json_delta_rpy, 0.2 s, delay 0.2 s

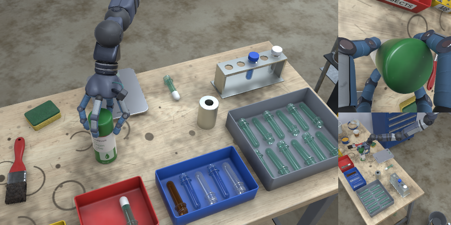R 369 571 1028, 30 46 -84, 84 -54 0, 62, tips 0 -40 147, 48 0 146, 0 37 147, -45 0 147. Base. Camera 453 1230 1824, -26 -61 -75, -93 37 2

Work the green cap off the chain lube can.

{"arm": {"position": {"x": 0.2, "y": 1.7, "z": -6.7}, "grip": 0.29, "thumb": {"thumb_x": 0.0, "thumb_y": 3.4, "thumb_z": -3.2}, "index": {"index_x": -3.3, "index_y": 0.1, "index_z": -3.2}, "middle": {"middle_x": 0.0, "middle_y": -4.0, "middle_z": -4.9}, "ring": {"ring_x": 3.8, "ring_y": 0.0, "ring_z": -3.8}}}
